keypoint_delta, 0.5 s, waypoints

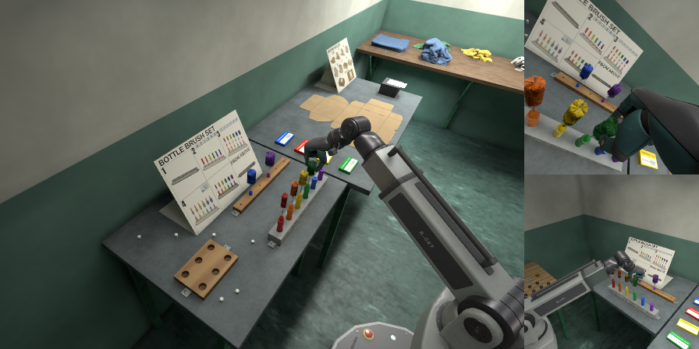R 218 673 816, 2 100 -1, -74 2 67, 9, tips 16 26 122, 15 67 123, 7 33 70, -7 29 64, -17 31 56. Base. Camera 874, 4 66 75, 100 -6 0

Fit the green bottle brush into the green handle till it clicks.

R500500500513499488487500512t499488500i500514500m500501510r499501510l499500509 B500500500
